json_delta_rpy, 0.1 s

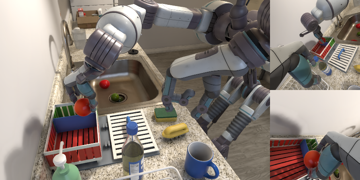R 898 90 1086, -6 -2 -100, 59 -81 -2, 40, tips 21 17 153, 21 99 155, 9 56 79. L 703 383 1221, 7 -5 -100, -76 65 -8, 23, tips 21 -28 153, 22 -88 155, 9 -55 93. Base. Camera 933 648 1496, -32 -77 -55, -92 39 -1

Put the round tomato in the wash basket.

{"right": {"position": {"x": 4.8, "y": 10.1, "z": -3.1}, "rotation": {"roll": 0.0, "pitch": 0.1, "yaw": -0.3}, "grip": 0.21}}
